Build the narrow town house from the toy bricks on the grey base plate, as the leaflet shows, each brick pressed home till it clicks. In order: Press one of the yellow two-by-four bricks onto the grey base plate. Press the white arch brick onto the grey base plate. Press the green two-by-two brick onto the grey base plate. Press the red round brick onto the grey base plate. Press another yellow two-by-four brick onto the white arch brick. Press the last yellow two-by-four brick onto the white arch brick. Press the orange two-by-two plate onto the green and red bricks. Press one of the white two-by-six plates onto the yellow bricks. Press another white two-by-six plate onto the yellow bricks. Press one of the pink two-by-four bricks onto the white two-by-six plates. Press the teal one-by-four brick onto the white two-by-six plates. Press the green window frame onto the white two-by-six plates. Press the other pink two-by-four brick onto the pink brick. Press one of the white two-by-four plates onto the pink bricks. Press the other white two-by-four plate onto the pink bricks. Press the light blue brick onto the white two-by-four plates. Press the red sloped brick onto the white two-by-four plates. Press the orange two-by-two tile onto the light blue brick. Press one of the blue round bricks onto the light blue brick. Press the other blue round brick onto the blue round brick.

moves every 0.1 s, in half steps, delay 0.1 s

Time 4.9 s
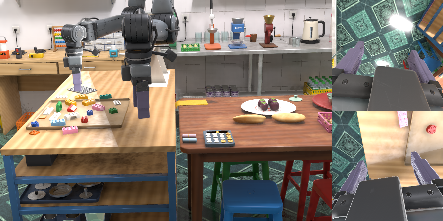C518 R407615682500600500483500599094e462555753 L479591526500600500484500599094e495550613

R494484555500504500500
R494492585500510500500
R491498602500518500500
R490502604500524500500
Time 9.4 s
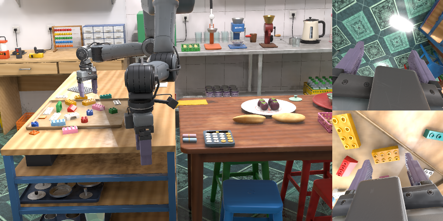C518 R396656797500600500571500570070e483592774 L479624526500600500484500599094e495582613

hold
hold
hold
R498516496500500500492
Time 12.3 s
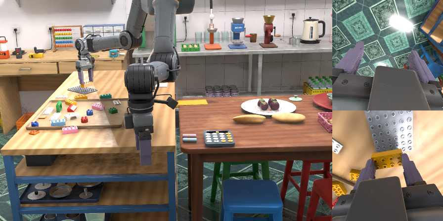C518 R384654854500600500566500575057e454586796 L479624526500600500484500599094e495582613

R496516524
R499514507
R499508501
R500504500
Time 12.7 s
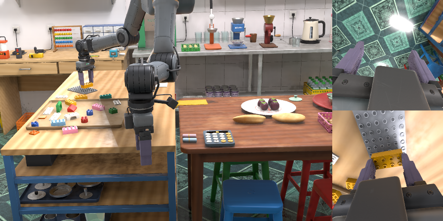C518 R383657859500600500566500575057e451582802 L479624526500600500484500599094e495582613

hold
hold
R501512496
R503524494499500499500
R503520497
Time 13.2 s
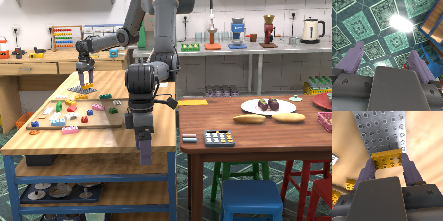C518 R383659859500600500566500575057e451582802 L479624526500600500484500599094e495582613

R500510500
R500506500
R501506499
R504520496
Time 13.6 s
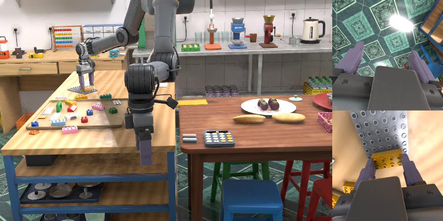C518 R384662858501600500566500575057e450582802 L479624526500600500484500599094e495582613

R507534493
R510534493
R511530491
hold
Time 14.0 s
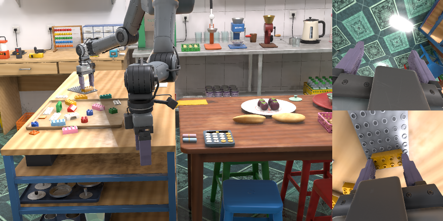C518 R384663859500600500566500575057e450582802 L479624526500600500484500599094e495582613

hold
R506514494
R501502499499500499510
R500498500499500499507
hold
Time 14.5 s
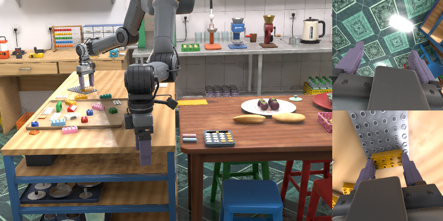C518 R384663859500600500566500575057e450582803 L479624526500600500484500599094e495582613

hold
R500496500
R500484497501500501500
R500470492501500501506
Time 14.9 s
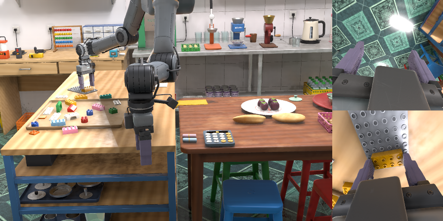C518 R384662858501600499566500575064e450582803 L479624526500600500484500599094e495582613

R500462459
R501464426500502500500
R502478402500504500500
R502492394500506500500
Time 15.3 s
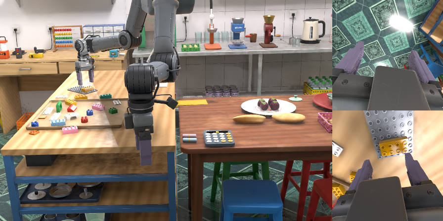C518 R384654850500600500567500575070e455586795 L479624526500600500484500599094e495582613

R500498392499506499500
R500500392499506499500
R500500392500508500500
R502502391500508500500
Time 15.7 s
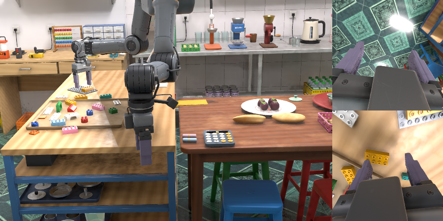C518 R384653827500600500570500571070e463590783 L479624526500600500484500599094e495582613

R502502391499506499500
R500502392497506500500
R499500394499508501500
R502500394500508500500
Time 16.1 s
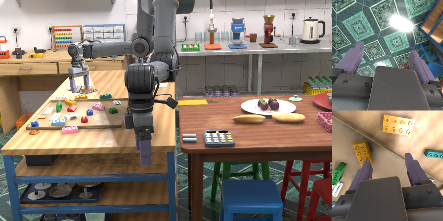C518 R384653803500600500574500567070e471592777 L479624526500600500484500599094e495582613

R502502394500506500500
R502500394500506500500
R500500392499506499500
R499500394497506500500
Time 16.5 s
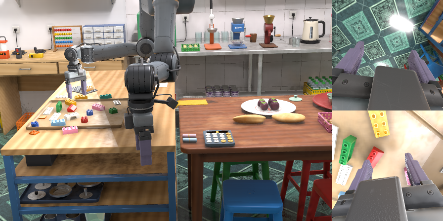C518 R384653779500600501578500563070e475592775 L479624526500600500484500599094e495582613

R499500394499508501500
R502500394500508500500
R502502397
R501506404
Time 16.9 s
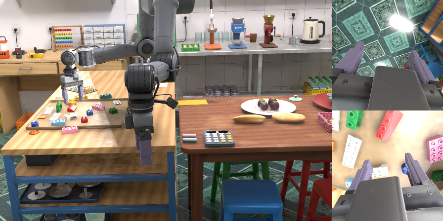C518 R385653755500600501581500559070e472592774 L479624526500600500484500599094e495582613

R500512431
R499516463
R500512486
R501504496500502500500
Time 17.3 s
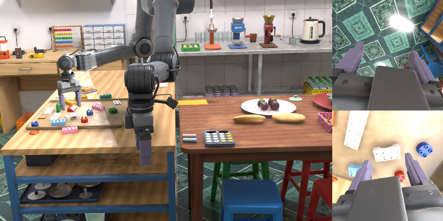C518 R385656740500600501581500558070e468591770 L479624525500600500484500599094e495582613

hold
hold
hold
hold
R499516504500500500492
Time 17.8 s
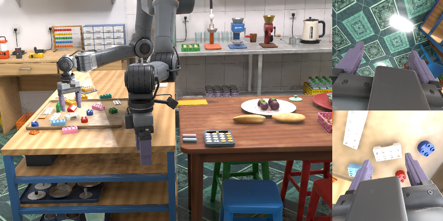C518 R385656739500600501582500558070e468591769 L479624526500600500484500599094e495582613

R499530507
R499532504
R499526501
R500514500499500501500
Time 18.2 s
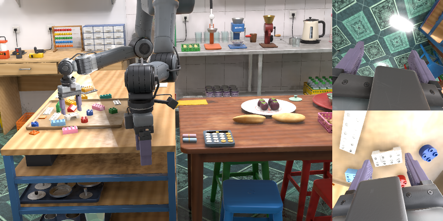C518 R384661740500600501582500558070e468591768 L479624526500600500484500599094e495582613

hold
hold
R500500500500500500460
R500500500500500500460
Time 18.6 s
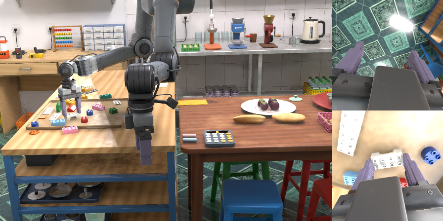C518 R384663740500600500582500558062e469591767 L479624526500600500484500599094e495582613

R500502500500500500490
R500502500500500500490
R500498500500500500490
R499486501
R499472510
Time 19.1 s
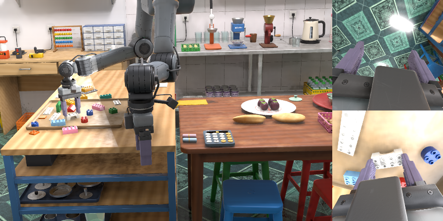C518 R384662740500600500582500558057e469591767 L479624526500600500484500599094e495582613

R498462537
R497460567
R495472589501496499500
R494486599501494499500
